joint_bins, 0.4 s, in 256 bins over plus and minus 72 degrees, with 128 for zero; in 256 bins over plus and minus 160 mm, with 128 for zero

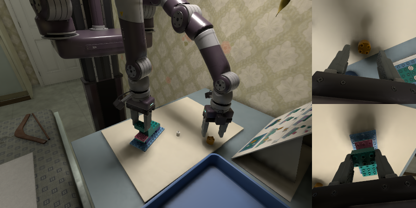R joints -23 58 15 99 3 7 -90, 397 -42 893, 0 1 -100, -93 -36 0, 46. L joints 1 74 36 28 0 42 -39, 563 195 843, 1 0 -100, 62 79 0, 59. Torso joints 863. Base. Camera 794 -272 1269, -68 51 -53, 59 80 1

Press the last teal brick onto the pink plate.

129 130 129 126 135 126 119 99 128 129 128 128 128 128 128 132 128 128 128 128
